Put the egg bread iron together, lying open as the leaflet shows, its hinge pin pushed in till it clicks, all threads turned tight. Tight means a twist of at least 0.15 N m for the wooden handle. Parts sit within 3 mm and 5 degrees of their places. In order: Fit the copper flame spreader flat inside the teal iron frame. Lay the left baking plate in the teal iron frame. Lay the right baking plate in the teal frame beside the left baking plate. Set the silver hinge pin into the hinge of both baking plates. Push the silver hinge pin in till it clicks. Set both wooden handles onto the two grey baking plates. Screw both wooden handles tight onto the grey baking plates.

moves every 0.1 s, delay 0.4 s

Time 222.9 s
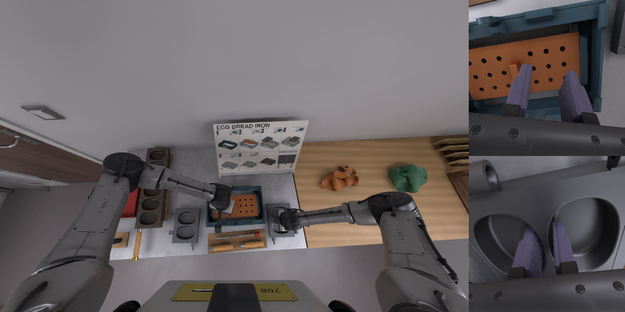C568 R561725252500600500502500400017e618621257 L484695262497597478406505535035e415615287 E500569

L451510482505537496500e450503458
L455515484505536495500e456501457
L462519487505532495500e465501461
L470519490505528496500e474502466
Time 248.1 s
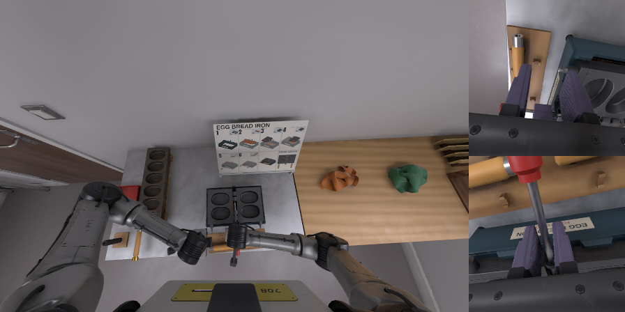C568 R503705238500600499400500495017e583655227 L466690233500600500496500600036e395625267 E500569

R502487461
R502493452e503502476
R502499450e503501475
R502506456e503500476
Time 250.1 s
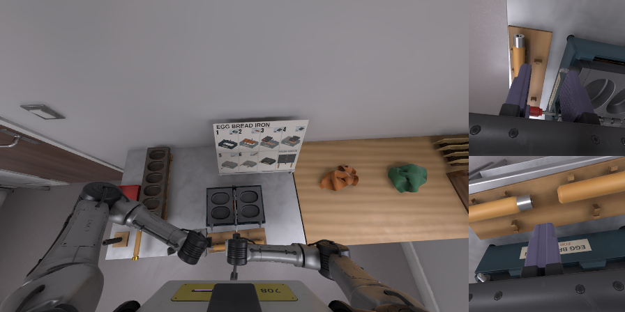C568 R503706227500600499400500495000e584655221 L466690232500600500496500600036e395625268 E500569

R500501512
R500501509
hold
R500500507
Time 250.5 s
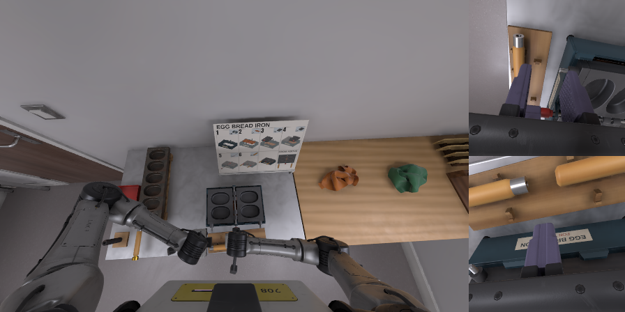C568 R502706233500600499400500495000e584655224 L466690233500600500496500600036e395625268 E500569

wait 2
R500500504 L501501501
R501499501501500500535 L503502500
R502498495501499500500 L506505498
R503497488500497500500 L509507495500499500500
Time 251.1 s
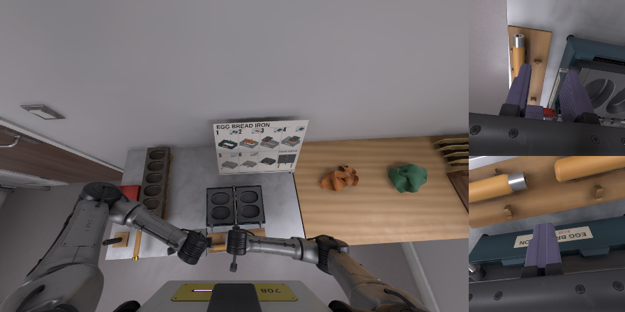C568 R502706234500600499400500495000e583655224 L466690233500600500496500600036e395625268 E500569

R505498484500491500500e506498501 L511508492
R508499486500484500500e509496508 L513509492
R512500492500477500500e512494514 L514511493500499500500
R514500494500472500500e513493518 L514511492
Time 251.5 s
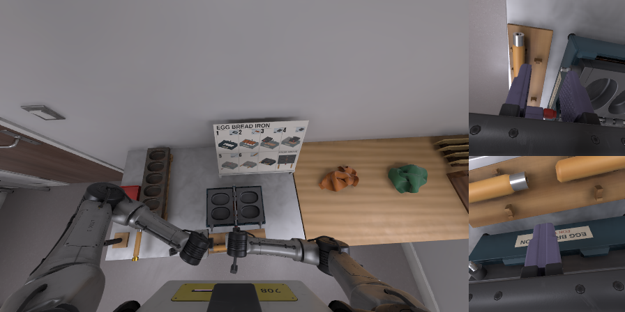C568 R503705232500600500400500495000e584655223 L468692232500600500495500600036e396627267 E500569

R515500496500469500500e514491521 L513510492
R515500497500468500500e513490522 L513510492
R516501498499468500500e512489522 L514510492500499500500
R516501497499468500500e511489522 L514511492
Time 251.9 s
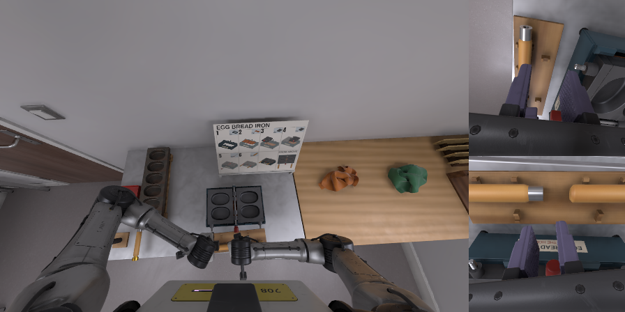C568 R507705227500600500405500468028e588653226 L474696228500600500494500600036e402632265 E500569

R516501497500468500500 L514510492500499500500
R515501497500468500500 L513510492
R515501498500468500500 L512509492500499500500
R516501498500468500500 L510508494
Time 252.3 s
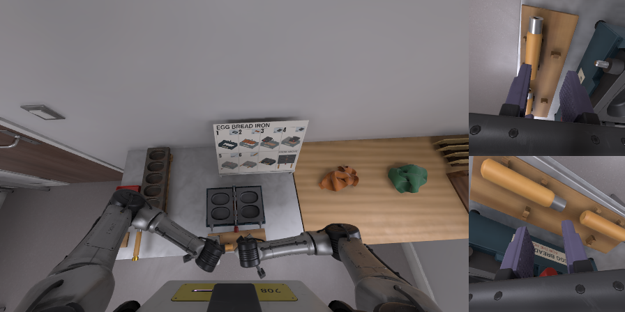C568 R513705226500600500431500428035e593649235 L479700225500600500493500600036e408637263 E500569

R514501497500471500500e504489520 L507506496
R512501498500475499500 L504504497
R508500499500482499500 L502501498
R506500498499489500500 L501500499
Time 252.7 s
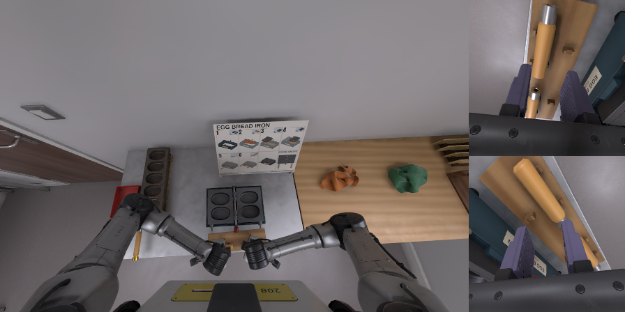C568 R520706225500600500472500404035e597644244 L485704221500600500492500600036e414641260 E500569

R503500499499494500500
R501500500500498500500
hold
hold
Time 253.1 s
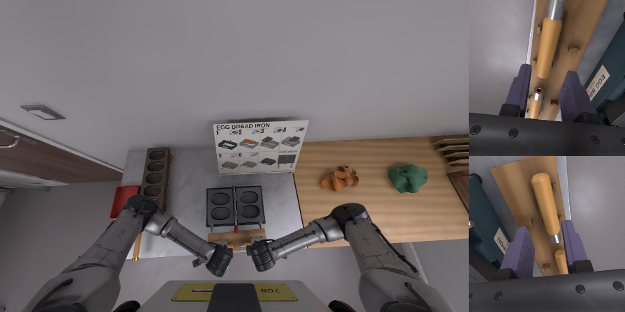C568 R525706224500600500505500400035e599640251 L487706220500600500492500600036e417643259 E500569

R500505500 L500505501
R500511500 L500511500
R500519500 L500519500
R500525500 L500525500e504504496
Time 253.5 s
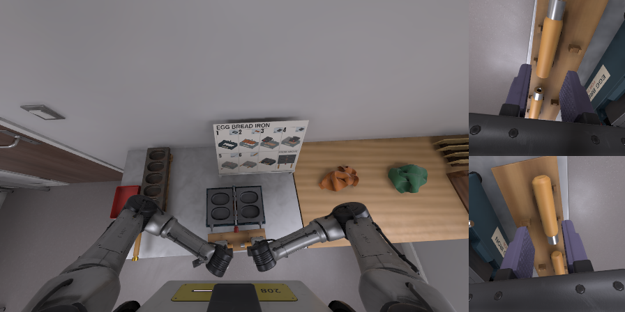C568 R525706223500600500508500400035e599640251 L487706220500600500492500600036e417643259 E500569

R500529500 L500529500e505504495
R500528500 L500528499e505505494
R500522500 L500522499e504504494
R500515500500500500465 L500515500500500500464e503503496
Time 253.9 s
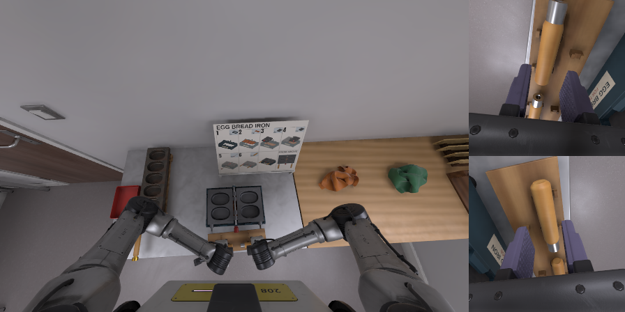C568 R525712223500600500508500400035e599640250 L487712221500600500492500600036e417644258 E500569

R500509500 L500509501
R500505500 L500505500
L500502500
hold
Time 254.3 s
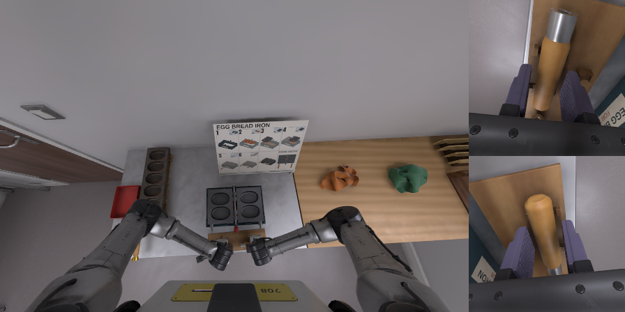C568 R525722223500600500508500400035e596643248 L486722220500600500492500600036e419646256 E500569

hold
hold
hold
hold
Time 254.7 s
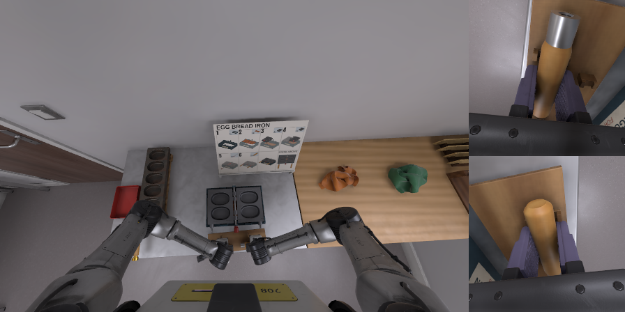C568 R525724223500600500508500400024e595644248 L487724220500600500492500600025e420646255 E500569

hold
R500497500 L500497500
R500493500500501500500 L500493500
R500488500500504500500 L500489500500503500500
R501485499500508500500 L499486499500506500500
R502485498500515500500e509498494 L497485498500512500500
R503487497500521500500 L496486497500518500500e498494509
